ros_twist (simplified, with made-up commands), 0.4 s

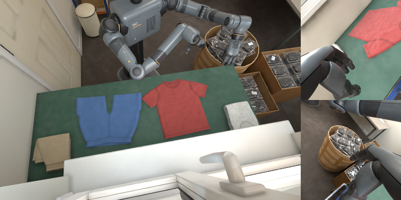R 388 219 147, 0 -2 -100, -1 100 -2, 96, tips 17 -13 122, 29 106 123, 6 107 125, -18 107 121. L 570 323 154, 0 -1 -100, -72 69 0, 40, tips 17 -19 124, 26 -75 125, 6 -75 125, -15 -75 121. Base. Camera 796 -434 974, -30 23 -93, 58 82 1

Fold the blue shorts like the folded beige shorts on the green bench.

right_twist: {linear: {x: 0.000, y: 0.000, z: 0.000}, angular: {x: 0.00, y: 0.00, z: 0.00}}
right_gripper: {position: 0.096}
right_thumb: {thumb_x: 0.000, thumb_y: 0.000, thumb_z: 0.000}
right_index: {index_x: 0.000, index_y: 0.000, index_z: 0.000}
right_middle: {middle_x: 0.000, middle_y: 0.000, middle_z: 0.000}
right_ring: {ring_x: 0.000, ring_y: 0.000, ring_z: 0.000}
left_twist: {linear: {x: 0.000, y: -0.001, z: 0.000}, angular: {x: 0.00, y: 0.00, z: 0.00}}
left_gripper: {position: 0.040}
left_thumb: {thumb_x: 0.000, thumb_y: 0.000, thumb_z: 0.000}
left_index: {index_x: 0.000, index_y: 0.000, index_z: 0.000}
left_middle: {middle_x: 0.000, middle_y: 0.000, middle_z: 0.000}
left_ring: {ring_x: 0.000, ring_y: 0.000, ring_z: 0.000}
cmd_vel: {linear: {x: -0.196, y: 0.001}, angular: {z: -0.009}}
